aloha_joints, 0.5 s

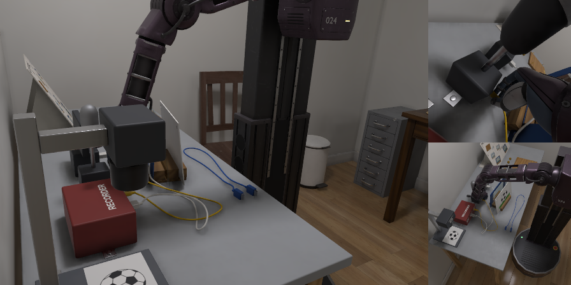R joints 11 79 -103 61 -66 39 -33, -19 -584 44, 0 4 -100, -100 -8 0, 6, tips 13 29 104, 18 49 105, 3 48 105, -10 41 101, -23 43 92. Torso joints 839. Base. Camera 819 -773 445, -81 47 -35, 48 87 4
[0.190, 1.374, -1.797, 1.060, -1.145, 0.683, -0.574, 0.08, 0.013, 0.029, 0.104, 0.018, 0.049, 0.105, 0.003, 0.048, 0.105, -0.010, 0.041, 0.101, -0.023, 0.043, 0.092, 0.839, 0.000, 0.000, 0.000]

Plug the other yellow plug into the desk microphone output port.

[0.180, 1.363, -1.787, 1.017, -1.116, 0.695, -0.614, 0.00, 0.015, 0.048, 0.097, 0.017, 0.037, 0.101, 0.004, 0.042, 0.102, -0.010, 0.040, 0.101, -0.023, 0.043, 0.092, 0.839, 0.000, 0.000, 0.000]
